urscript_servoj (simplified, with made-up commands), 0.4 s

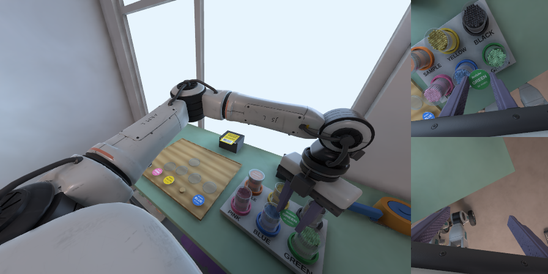R joints 151 78 -119 111 -67 114 -120, 330 -400 273, 0 -1 -100, -42 -91 1, 128. L joints 103 23 -96 98 -77 89 57, 433 61 136, -1 1 -100, -29 -96 0, 46. Torso joints 310. Base. Camera 131 66 503, 58 63 -52, 73 -68 0
right: servoj([2.6296, 1.3581, -2.0731, 1.9458, -1.1717, 1.9954, -2.0904])
right: rq_move(0)
left: servoj([1.8034, 0.3989, -1.6675, 1.7088, -1.3495, 1.5450, 0.9995])
left: rq_move(164)
set_torso([0.310])
set_base([0.000, 0.000, 0.0000])

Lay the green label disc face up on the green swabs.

right: servoj([2.6297, 1.3589, -2.0729, 1.9460, -1.1707, 1.9952, -2.0902])
left: servoj([1.7938, 0.2133, -1.6761, 1.5188, -1.3478, 1.5290, 0.9801])
left: rq_move(171)
set_base([0.000, 0.000, 0.0001])
